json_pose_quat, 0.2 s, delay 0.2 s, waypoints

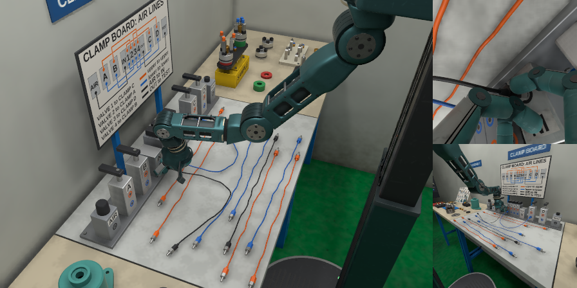R 572 79 36, 44 -15 -89, 90 16 41, 24, tips 0 29 107, 13 8 134, -14 8 136. Base. Camera 29 923 973, 31 -71 -64, -92 -40 0
{"arm": {"position": [0.572, 0.079, 0.036], "rotation": [0.221, 0.641, 0.729, 0.089], "gripper": 0.024, "thumb": [0.000, 0.029, 0.107], "index": [0.013, 0.008, 0.134], "middle": [-0.014, 0.008, 0.136]}, "base": [0.000, 0.000, 0.000]}

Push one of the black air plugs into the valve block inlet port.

{"arm": {"position": [0.589, 0.080, 0.038], "rotation": [0.223, 0.641, 0.729, 0.093], "gripper": 0.008, "thumb": [0.000, 0.028, 0.104], "index": [0.005, 0.004, 0.129], "middle": [-0.005, 0.003, 0.130]}}
